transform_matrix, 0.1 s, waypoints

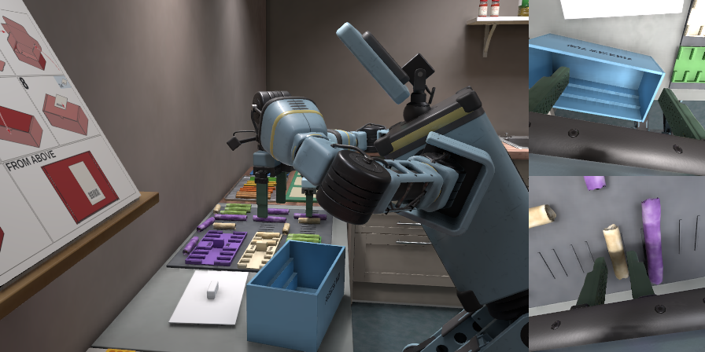R 472 -228 51, 0 0 -100, 20 -98 1, 25. L 401 358 230, 0 -1 -100, 0 -100 1, 110. Base. Camera 53 1369 519, 33 -92 -21, -94 -34 0
right matrix: 0.979 0.202 0.005 0.472 0.202 -0.979 -0.005 -0.228 0.004 0.005 -1.000 0.051; gripper: 0.025
left matrix: 1.000 -0.001 0.005 0.401 -0.001 -1.000 -0.005 0.358 0.005 0.005 -1.000 0.230; gripper: 0.110
base: 0.000 0.000 0.000

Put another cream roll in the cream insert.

right matrix: 0.979 0.202 0.002 0.472 0.202 -0.979 -0.008 -0.228 0.001 0.008 -1.000 0.037
left matrix: 1.000 -0.001 -0.001 0.401 -0.001 -1.000 -0.001 0.357 -0.001 0.001 -1.000 0.230
